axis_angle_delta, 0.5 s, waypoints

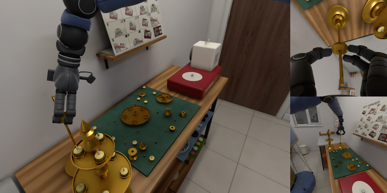R 881 21 1038, 15 40 -90, -88 47 6, 35, tips 0 -30 160, 15 33 161, -15 23 158. Base. Camera 421 186 1373, 47 -67 -57, -84 -55 -5

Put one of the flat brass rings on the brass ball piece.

position: 0.0 0.0 -11.0; rotation: 0.35 -0.94 -0.04 0.6; gripper: 2.0; thumb: 0.0 0.8 -0.4; index: 0.0 -1.3 -0.5; middle: 0.0 -0.1 -0.1
base: 0.0 0.0 0.0
